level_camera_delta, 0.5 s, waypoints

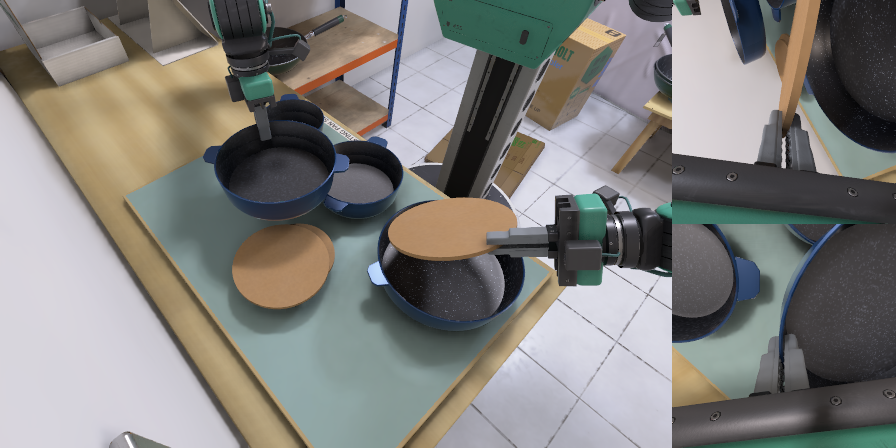R -139 464 580, 5 99 -12, 36 -13 -92, 3. L 220 427 295, -92 35 20, 23 87 -44, 5. Camera 601, 0 79 61, 100 0 0

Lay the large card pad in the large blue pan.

R500498500498500499497 L500556499500500500495
